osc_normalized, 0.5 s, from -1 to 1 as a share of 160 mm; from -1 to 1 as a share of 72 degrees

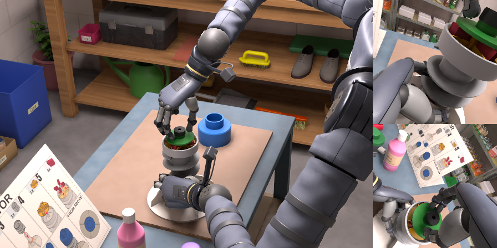R 494 10 222, 0 -1 -100, 69 73 -1, 35, tips 15 21 124, 24 71 125, 6 71 125, -10 41 62, -22 40 57. L 491 16 72, 18 -83 -53, -98 -21 0, 59, tips 16 -11 124, 24 -85 125, 7 -85 125, -10 -43 56, -22 -42 51. Base. Camera 18 1151 1040, 31 -78 -54, -94 -35 -4

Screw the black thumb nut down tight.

[0.004, 0.005, 0.003, 0.001, 0.003, 0.191, 0.28, 0.000, 0.000, 0.000, 0.000, 0.000, 0.000, 0.000, 0.000, 0.000, 0.000, 0.000, 0.014, 0.007, -0.003, 0.009, 0.000, 0.000, 0.000, 0.000, 0.000, 0.000, 0.08, 0.000, 0.000, 0.000, 0.000, 0.000, 0.000, 0.000, 0.000, 0.000, 0.000, 0.000, 0.000, 0.000, 0.000, 0.000, 0.000, 0.000, 0.000]
